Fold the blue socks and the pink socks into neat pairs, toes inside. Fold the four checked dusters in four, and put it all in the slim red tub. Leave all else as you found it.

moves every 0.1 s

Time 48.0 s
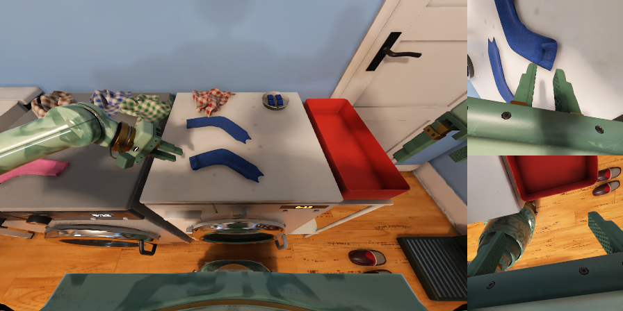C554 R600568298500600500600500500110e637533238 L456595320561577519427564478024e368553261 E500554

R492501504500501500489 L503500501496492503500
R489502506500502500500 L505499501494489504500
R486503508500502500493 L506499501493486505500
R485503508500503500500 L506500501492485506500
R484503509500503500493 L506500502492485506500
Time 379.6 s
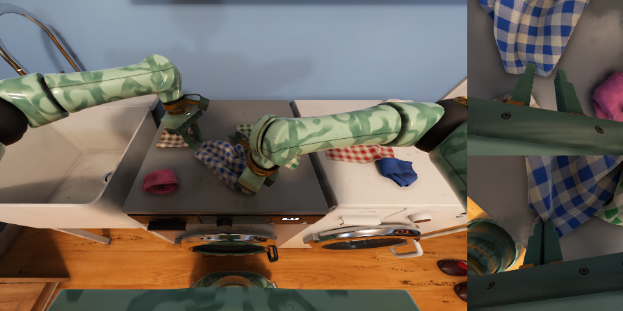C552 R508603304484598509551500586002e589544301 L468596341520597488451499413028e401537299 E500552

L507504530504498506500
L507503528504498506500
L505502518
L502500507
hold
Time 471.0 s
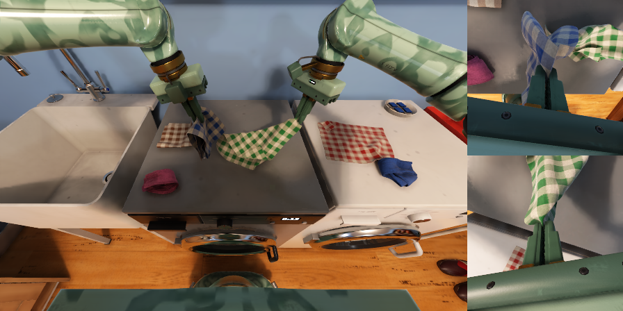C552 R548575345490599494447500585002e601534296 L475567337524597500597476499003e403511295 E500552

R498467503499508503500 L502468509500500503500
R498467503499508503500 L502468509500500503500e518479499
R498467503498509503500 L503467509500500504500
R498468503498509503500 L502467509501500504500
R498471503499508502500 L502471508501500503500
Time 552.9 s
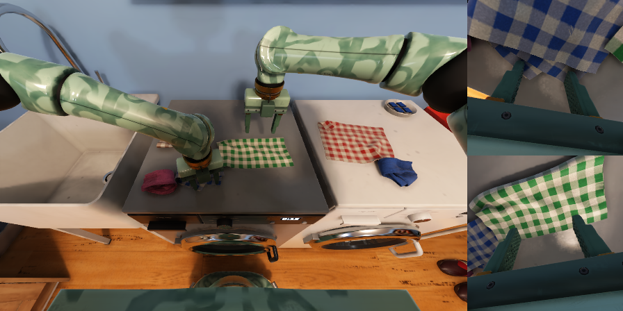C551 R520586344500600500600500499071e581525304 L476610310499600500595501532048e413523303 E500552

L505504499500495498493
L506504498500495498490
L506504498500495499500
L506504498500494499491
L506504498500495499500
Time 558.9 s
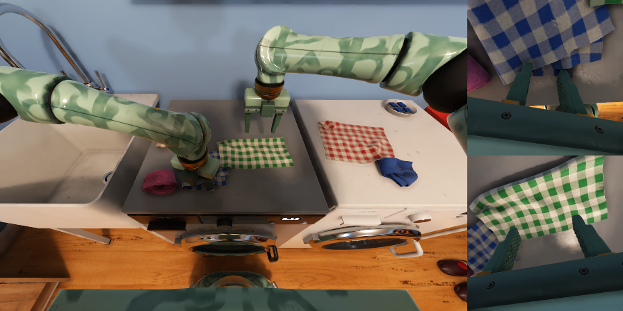C552 R520586344500600500600500499071e581524304 L474608308497600500595503468035e408528301 E500552

L500507500
L499505500
L499504499
hold
hold
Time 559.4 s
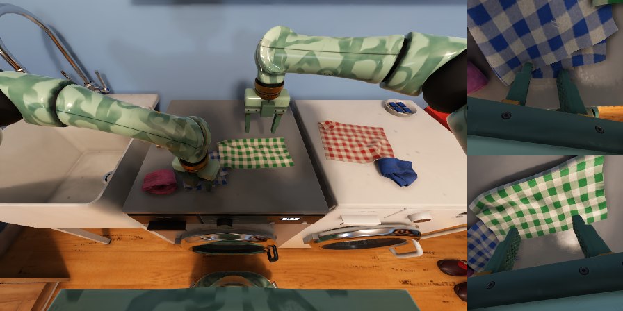C551 R520586344500600500600500499071e581525304 L474610308497600501595503468035e408529302 E500552

L498504500499500500506
L497504500499500500512
L496504501
L495504501500500499506
L495504501
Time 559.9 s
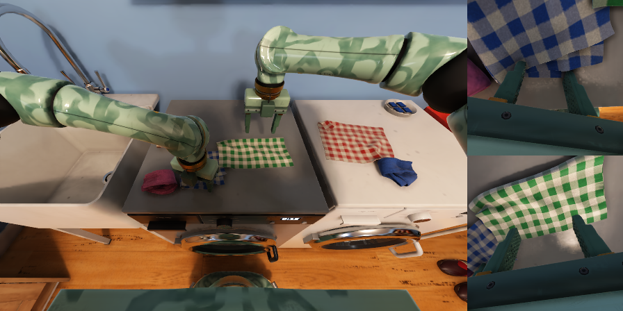C551 R520586344500600500600500499071e580525304 L472610308497600501595503468052e407529302 E500552

L495504501499500499506
L495503501
L495503501500500499506
L495503501
L496503500499500499506
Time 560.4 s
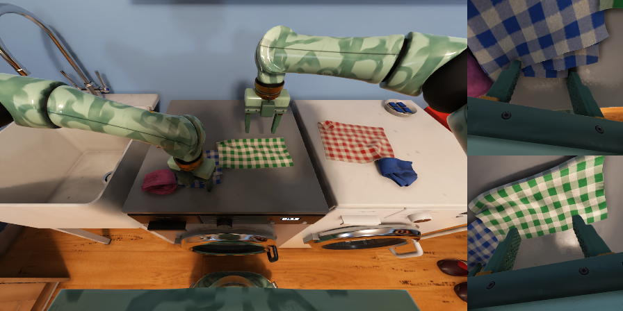C551 R520586344500600500600500499071e581525304 L471610309498600501595503468069e405529301 E500552

L496503501
L496503501500500499506
L495503501
L496503500
L497503500
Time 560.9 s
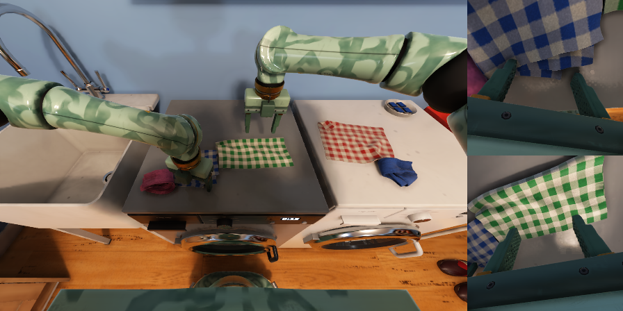C551 R520586344500600500600500499071e581525304 L469610309498600501595503468074e404529300 E500552

hold
hold
L499503500499499499500
hold
L499501499
L499494499
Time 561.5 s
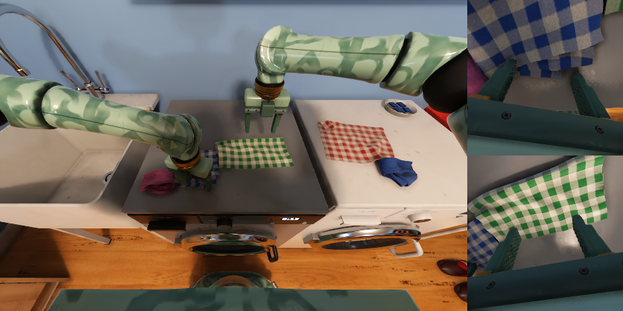C551 R520586344500600500600500499071e581525304 L469609309498600500595502468075e403529300 E500552

L499486500499499499495
L502485501500494499500
L504490501500487499494
L505496501500483500500
L505499501500482500494
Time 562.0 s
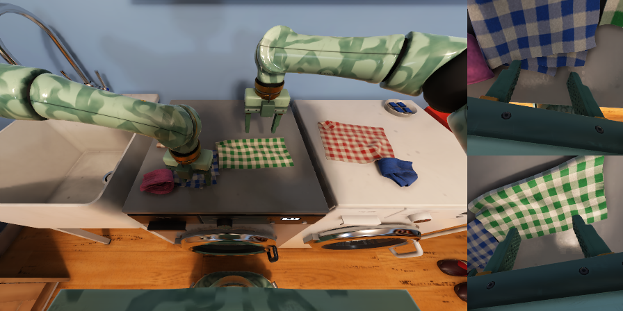C552 R520586344500600500600500499071e581524304 L470605310499600500599501487057e404525299 E500552

L506499501500482500500
L506498502500482500494
L506499502500482499500
L506500501500482499495
L505499501500484500500
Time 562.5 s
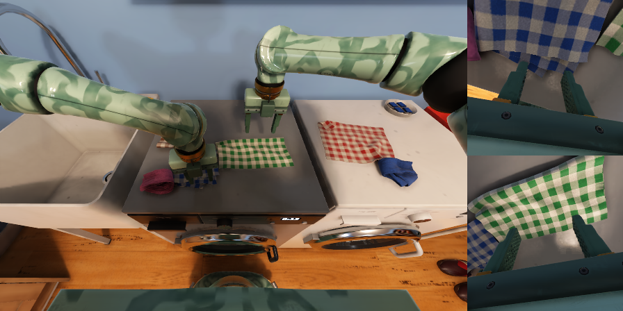C552 R520586344500600500600500499071e581524304 L473604311500600500598500520046e407522300 E500552

L504499501500487500500
L503499500500490500500
L502499500500493500500
hold
hold
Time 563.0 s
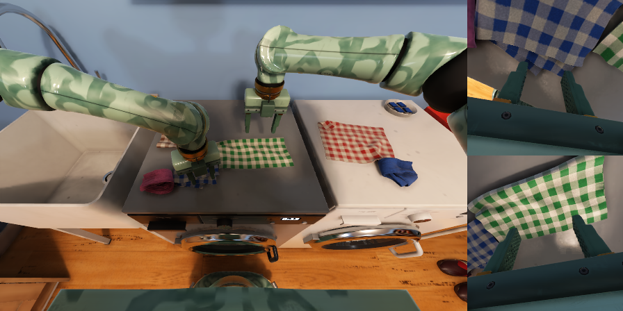C552 R520586344500600500600500499071e581524304 L475604311500600500594500534046e409521301 E500552

hold
L502509497500500500505
L505516495
L504515496500500501500
L501509498
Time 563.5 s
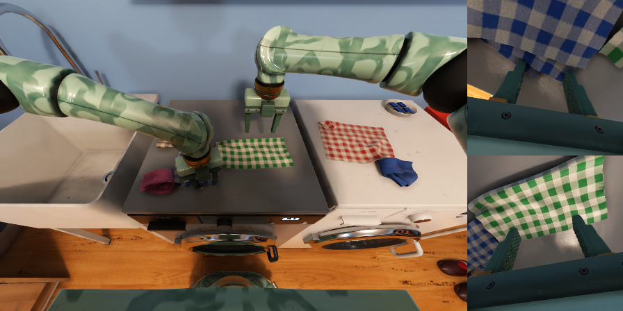C552 R520586344500600500600500499071e581525304 L476610310499600500594501533051e411524302 E500552

L500506499
L500505499
hold
L500505499500500499497
L500505499500500499496
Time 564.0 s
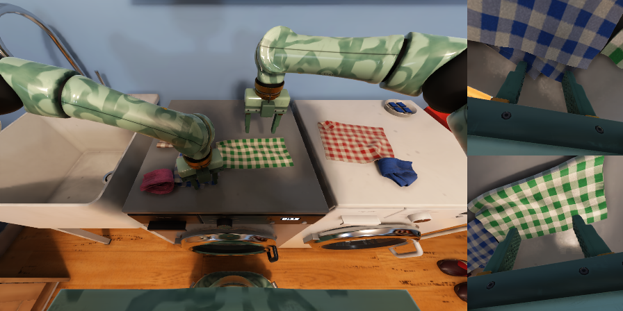C551 R520586344500600500600500499071e581525304 L476610310498600501594502533048e412524303 E500552

hold
L500505500499500499503
hold
hold
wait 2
L501505499500498499493
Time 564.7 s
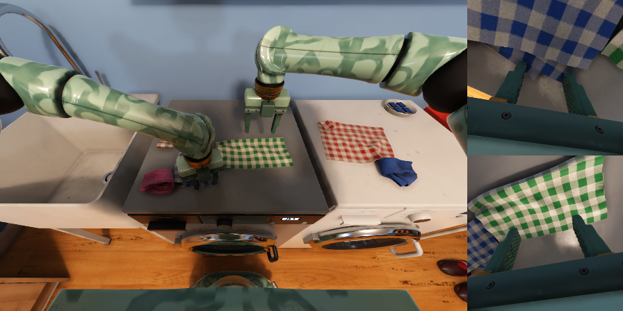C551 R520586344500600500600500499071e581525304 L476610310498600500594502533051e412524303 E500552

L503505499500497499490
L504504498500496498500e500508501
L504504498499496498490
L504504498499496499490
L505505499500496499496
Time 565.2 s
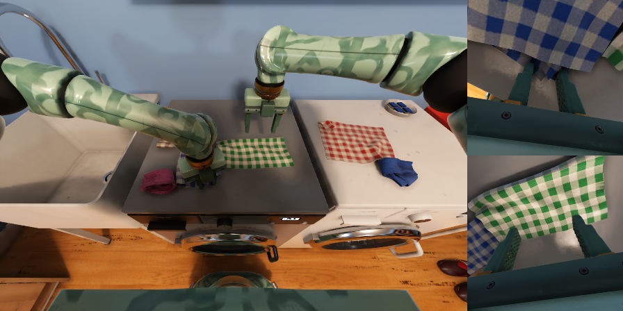C551 R520586344500600500600500499071e581524304 L477610310498600500592502539031e414524303 E500552

L505504499500496499500
L504504499499496499493
L504504498499496499500
L504504498500496499495
L504504498500496499500
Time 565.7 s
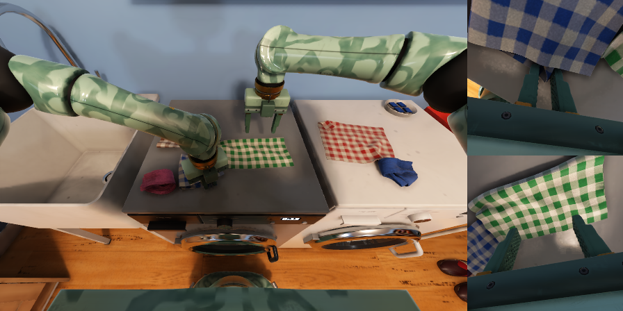C551 R520586344500600500600500499071e581524304 L479610310498600500589502546017e416524304 E500552

L504504499500497499500
L503504499499498499500
hold
hold
hold
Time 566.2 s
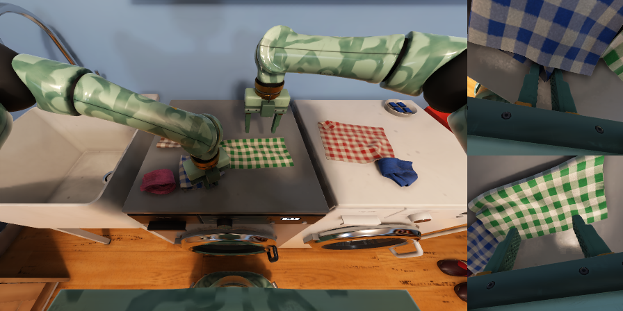C551 R520586344500600500600500499071e581524304 L480610310498600500587502549017e417524304 E500552

L501495499
L500486500500500499504
L495477505500502499500
L488473510500505499507
L482476516500508499500
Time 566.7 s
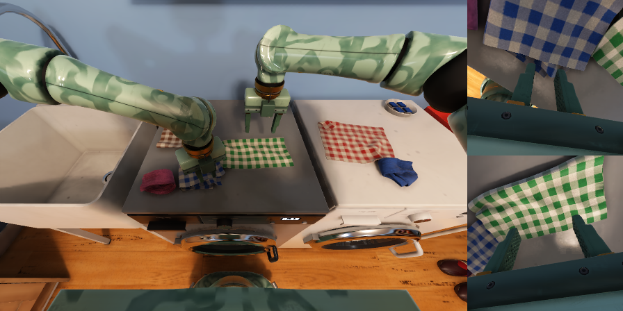C551 R520586344500600500600500499071e581524304 L477600312499600500590500545027e413519302 E500552

L478480521500509500507
L476482523500510500500
L476482524500510500507
L475482523500510500500
L475482523500510500507
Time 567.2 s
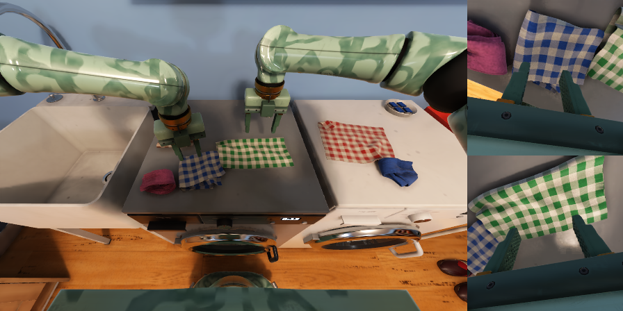C552 R520586344500600500600500499071e581524304 L464590325500600500596500527048e402517296 E500552

L476482523501510500500
L477483523501510500505
L479485520500509500500
L482487517500508500500
L486490512500505500500
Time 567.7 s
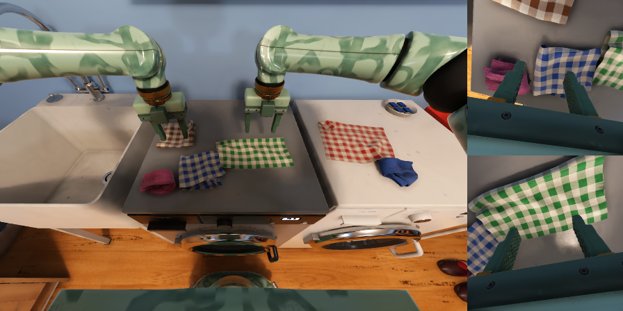C552 R520586344500600500600500499071e581524304 L453582335500600500599500511053e396517293 E500552

L491493508501503500500
L496496504501502500500
hold
hold
R509498497 L509502501500500500504
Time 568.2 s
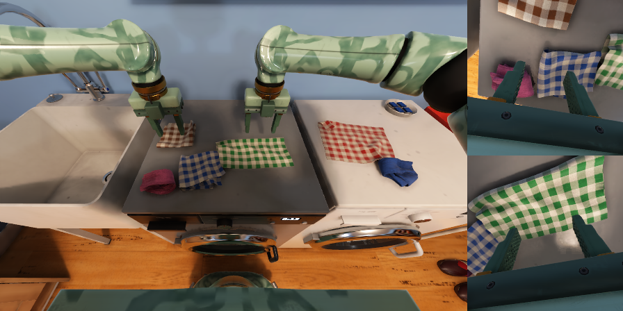C552 R521586344500600500600500499071e581524304 L452581337500600500600500509053e395517292 E500552

R519497495 L519505502500501500507
R531495494 L529508503
R537495492 L536510503500502500504
R539494491 L539510504500502500500
R540494491 L539510504500502500503
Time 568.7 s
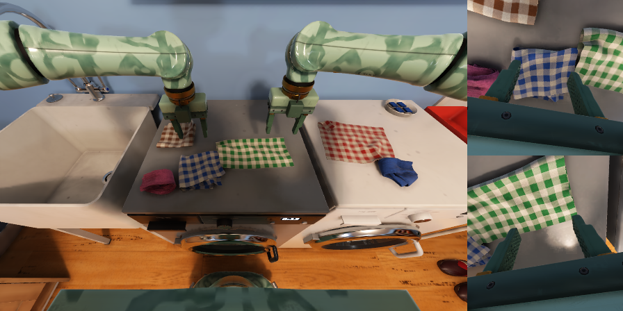C552 R536584340500600500600500499071e595523298 L466585339500600500600500506064e407519299 E500552

R540494491 L538511504500502500500
R539494491 L538511504501503500503
R536495491500498500500 L536510504
R532496491501495500495 L532509503500502499500
R523496493503490501500 L525508501500501499500
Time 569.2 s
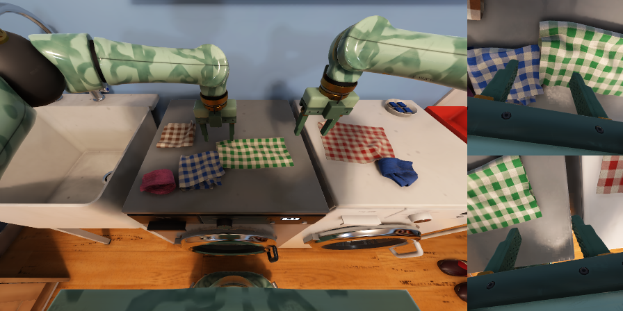C552 R557581335499600501600501504066e610524287 L487592342500600499600500502070e425523306 E500552

R514497494504485502493 L518506501
R510498494504482502500 L515506500
R510499494504482502497 L515506500
R511498495504482502500 L516506500
R511498494504482503496 L516506500
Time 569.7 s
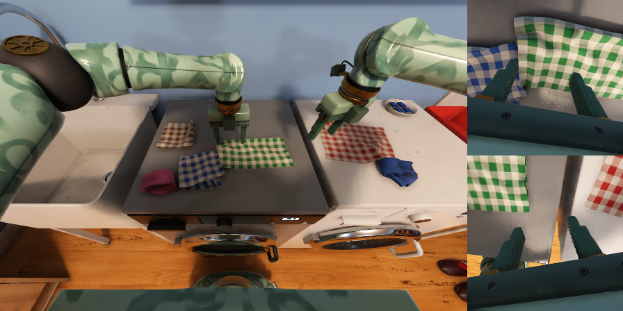C552 R563580333493599508593504536055e619528279 L496595342500600500600500502070e433526307 E500552

R510498494504482503500 L515506500
R510499494504482502497 L515506500
R510498494504482502500 L515506500
R511498494504482503497 L515506500
R511498494504482503500 L515506500
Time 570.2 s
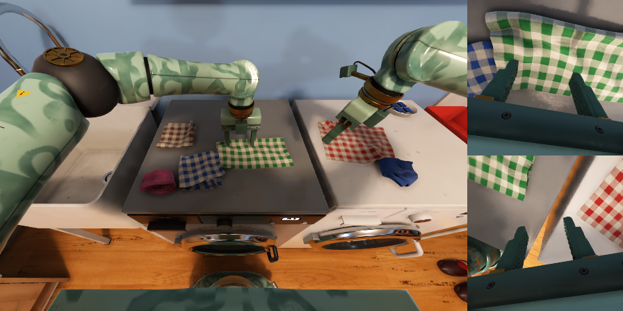C552 R568579330486598511578505563049e625532271 L503598342500600500600500502070e442529308 E500552

R510499494504482502496 L516506500
R510498494504482502500 L516506500
R510498494504482503497 L515506500
R511498494504482503500 L515506500
R510498495504482503500 L515506500
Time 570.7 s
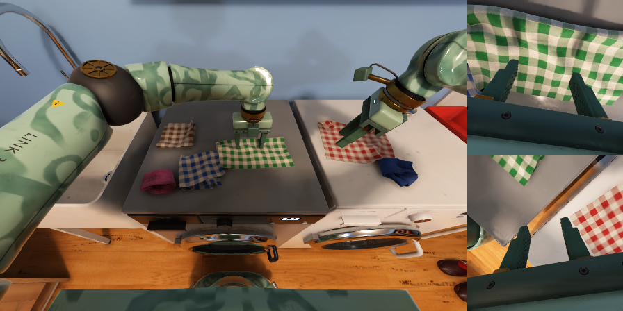C552 R573579327477597512552502585042e630535263 L511602343500600500600500502070e450532307 E500552

R508499496504485502500 L512507500
R506499496503489501500 L509509500
R503499497 L505511500
R501499499500498500497 L503511499
R500499500500500500497
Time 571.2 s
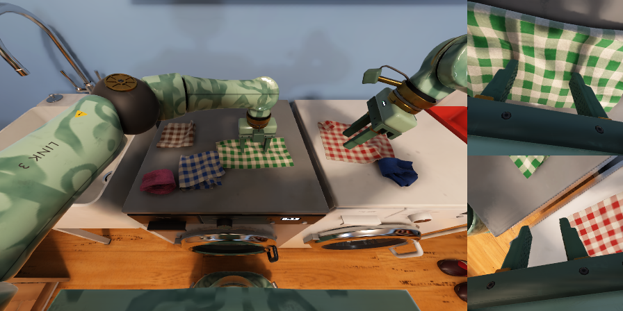C552 R576578326473596511537500593039e631536260 L516607343500600500600500502070e456537306 E500552

L500501500
R500499499500500500500
hold
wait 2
L500503499500499500500
L500506499500498500500
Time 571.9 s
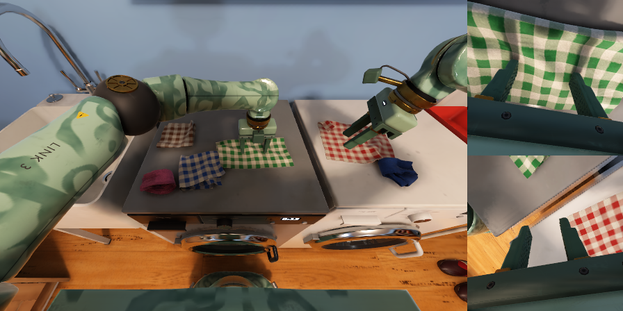C552 R576578326473596511537500593039e631536260 L516609343500600500600500503070e456537306 E500552

L500508499500497500500
L499508500500497500500
hold
hold
hold
hold
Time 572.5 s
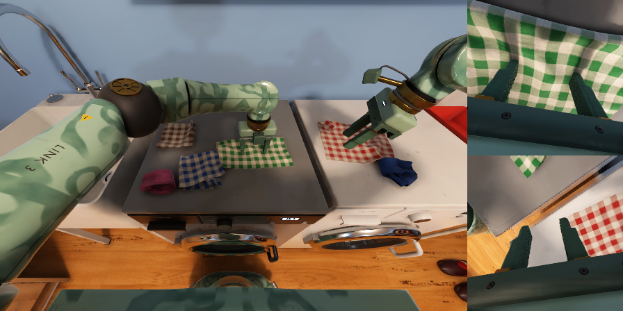C551 R576578326473596511537500593039e631536260 L516610343499600500600501506070e456538306 E500552

L500505499500500499490
hold
hold
hold
L500505499499500499490
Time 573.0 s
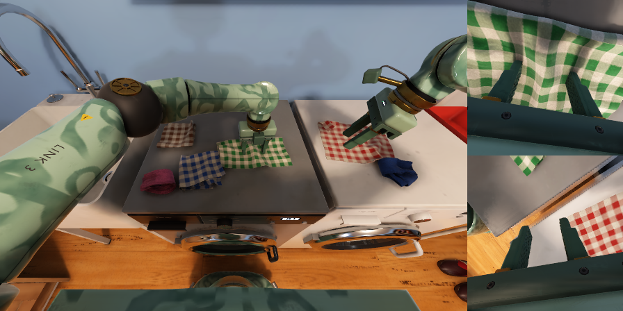C551 R576578326473596511537500593039e631536260 L516610343499600501600501506060e456538306 E500552

hold
hold
hold
L500505499500500499490
hold
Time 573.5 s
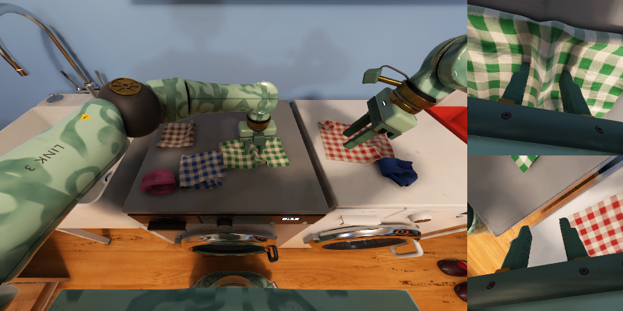C551 R576578326473596511537500593039e631536260 L516610343499600501600500506041e456538306 E500552

hold
hold
L500505499499500499490
hold
hold
hold
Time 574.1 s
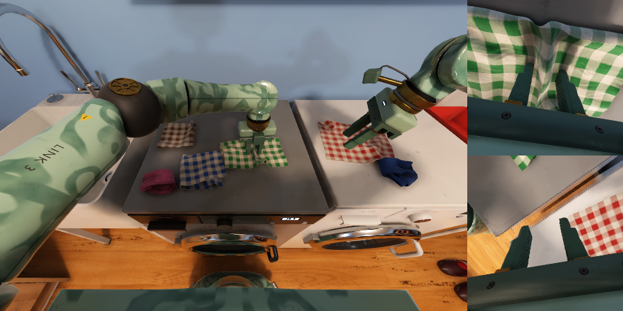C551 R576578326473596511537500593039e631536260 L516610343500600500600500506031e456538306 E500552

L500505500500500500490
L500505500500500500490
hold
hold
L500505499499500499493
hold
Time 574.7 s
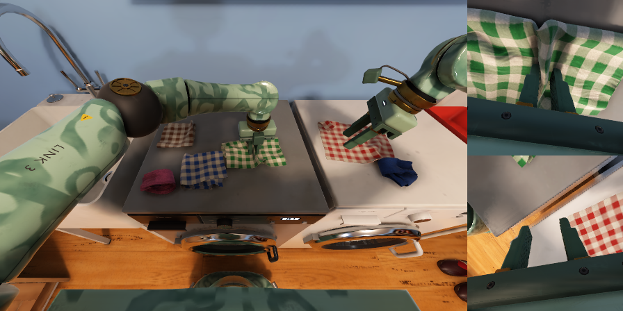C551 R576578326473596511537500593039e631536260 L516610343500600500600500506016e456538306 E500552

L500504499
hold
L500504499500501500492
hold
L500504500500500500503
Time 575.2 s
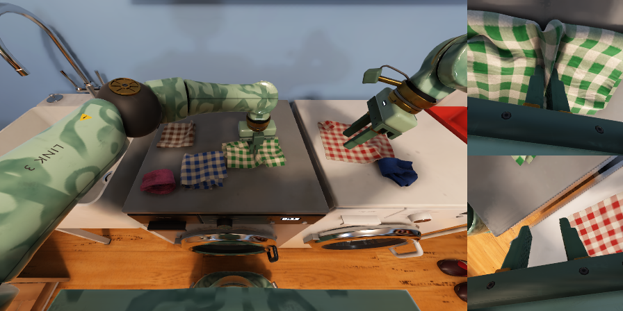C551 R576578326473596511537500593039e631536260 L516610343500600500600500506007e456538306 E500552

hold
L500504499500500500495
hold
hold
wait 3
L499498500
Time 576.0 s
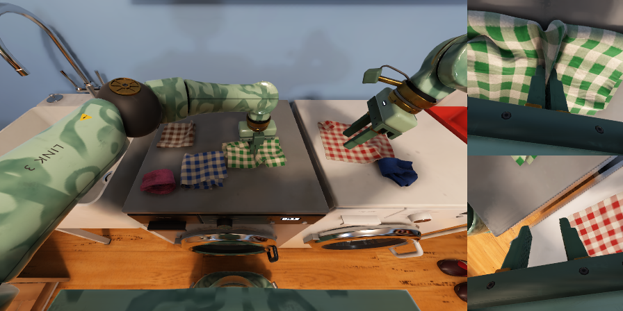C551 R576578326473596511537500593039e631536260 L516610343500600501600500506003e456538306 E500552

L498491500
L497482500
L495475499
L492473498
L488476497e487480501
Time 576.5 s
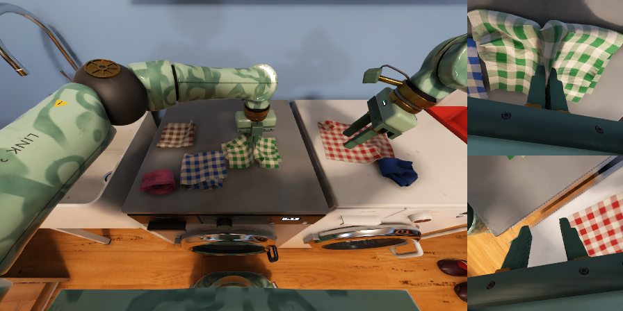C552 R576578326473596511537500593039e631536260 L513599343500600501600500506003e452532307 E500552

L486478497499500500500
L484479497
L482481496
L480482496
L478485496
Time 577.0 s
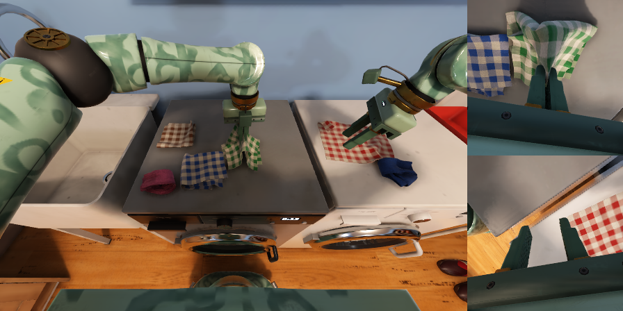C552 R576579326473596511537500593039e631536260 L504589341500600500600500506003e442524307 E500552

L478486497
L479490497
L482493497
L486495498
L491496499
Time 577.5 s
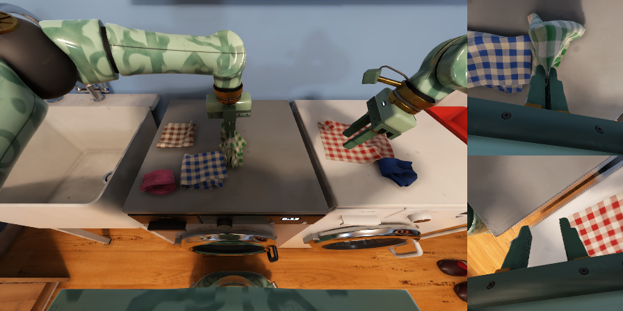C552 R576579326473596511537500593039e631536260 L495585340500600500600500506003e432520306 E500552

L496498499
hold
hold
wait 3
L496498499501500497500
L492495498501499494500
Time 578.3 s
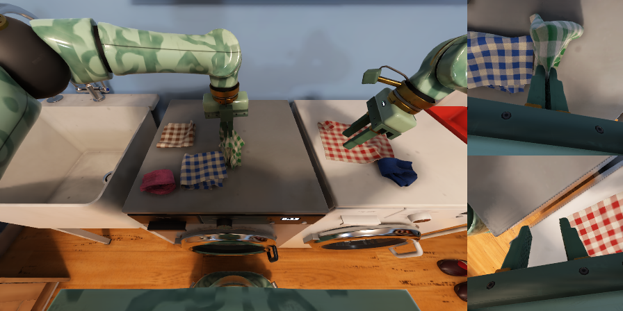C552 R576579326473596511537500593039e631536260 L493584339503600501600497506003e429519306 E500552

L488493497501498490500
L486493497500498488500
L484494496500498487500
L482496496501498487500
L480500496501499487500
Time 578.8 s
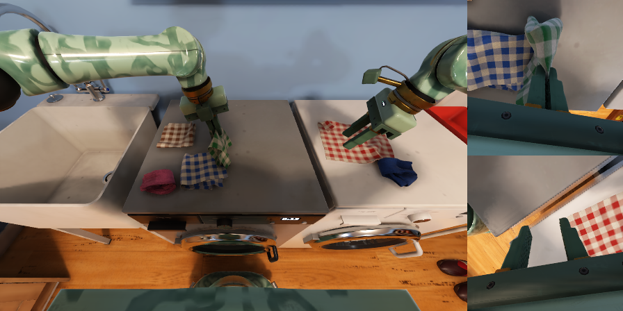C552 R576579326473596511537500593039e631536260 L485582338525597503596475509003e411523302 E500552

L478503497501499487500
L477505497501499488500
L478506496501499488500
L479509496501499490500
L480511497501499491500
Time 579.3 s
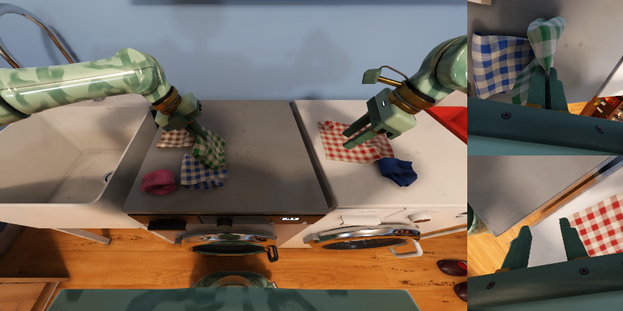C552 R576579326473596511537500593039e631536260 L473586336544590505589456510003e392532293 E500552

L481513498501500492500
L481514498501500492500
L482517497501500493500
L485518497501500495500
L487520498500500496500
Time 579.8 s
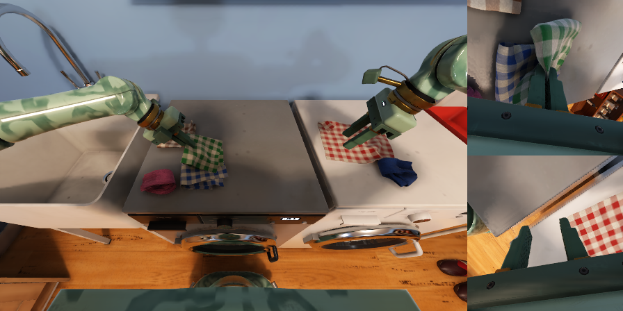C552 R576579326473596511537500593039e631536260 L464595335555583506583445509003e382541284 E500552

L488520498500500497500
L491519499501500498500
L494516499
L497512499500500499500
L498508499
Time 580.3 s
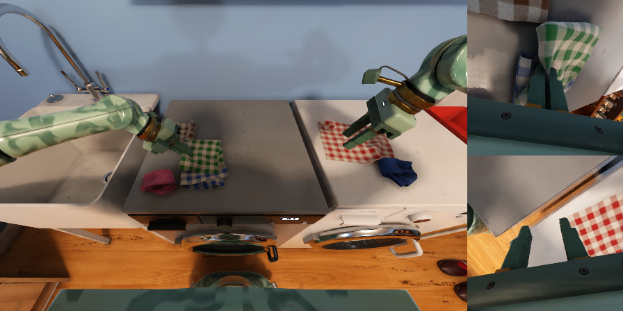C552 R576579326473596511537500593039e631536260 L461603335557582506581442509003e379547280 E500552

hold
L499501500
hold
hold
L501500497
L501500494
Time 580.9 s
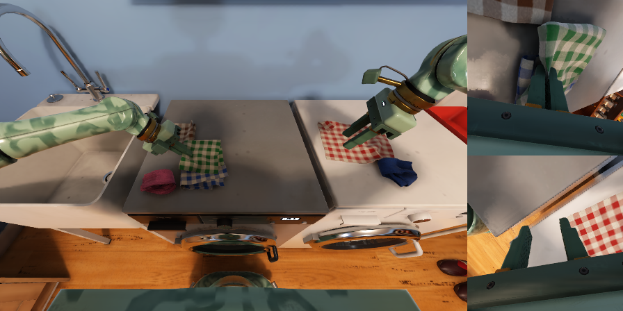C552 R576579326473596511537500593039e631536260 L461604334557582506581442509003e379547280 E500552

L501501493
L501501494
L501501494
L501501495
L501501496
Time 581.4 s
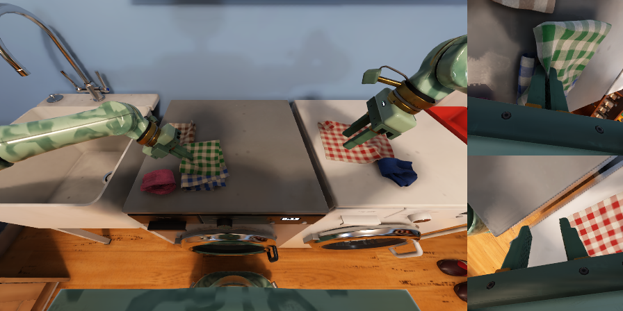C552 R576579326473596511537500593039e631536260 L461605331557582506581442509003e378548279 E500552

hold
hold
hold
L500498500500500500510
L501498500500500500511
L502498500
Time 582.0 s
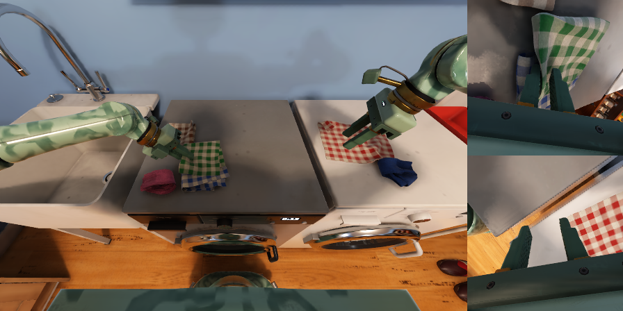C552 R576579326473596511537500593039e631536260 L461605331557582506581442509014e378548279 E500552

L502498499500500500506
L499497499
L496497499
L490497498e494495494
L485497498
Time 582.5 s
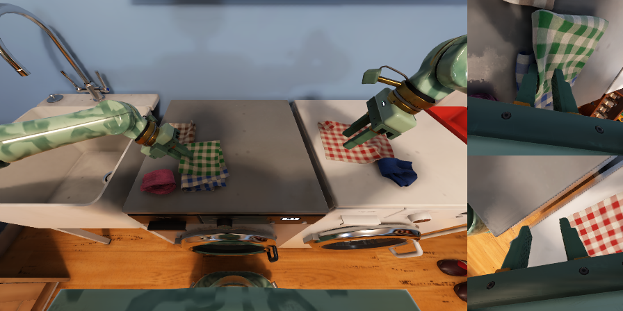C552 R576579326473596511537500593039e631536260 L461604331557582506581442509020e377546278 E500552

L482497498
L482497498
L482497498
L483495498
L485484498
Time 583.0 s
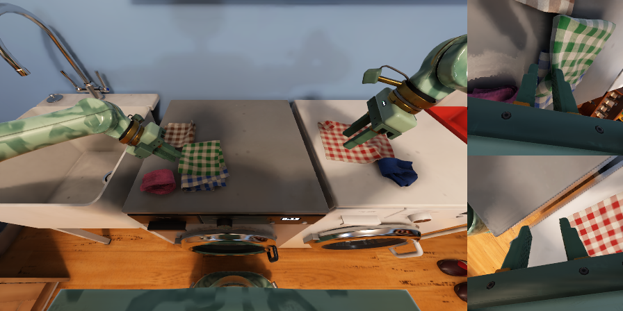C552 R576578326473596511537500593039e631536260 L451602330557582506581442509020e373545272 E500552

L488472499
L493466501500500503500
L497466502499500508500
R500500500 L501467503498501513500
L504469503498502515500
